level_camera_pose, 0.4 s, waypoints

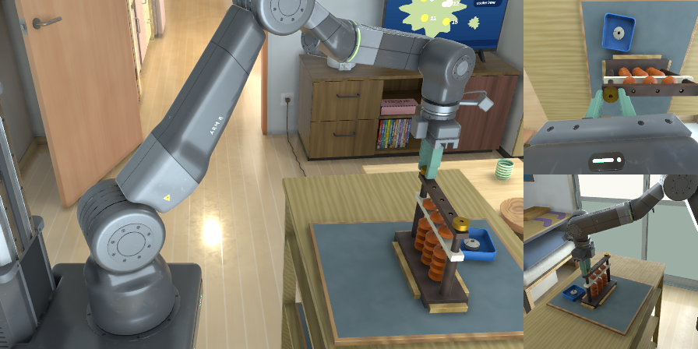R 342 528 926, 0 100 0, 13 0 -99, 27. Base. Camera 1534, 0 51 86, 100 0 0
R586632481500600500513500401027 B500500500

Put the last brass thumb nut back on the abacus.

R586632481500600500432500426021
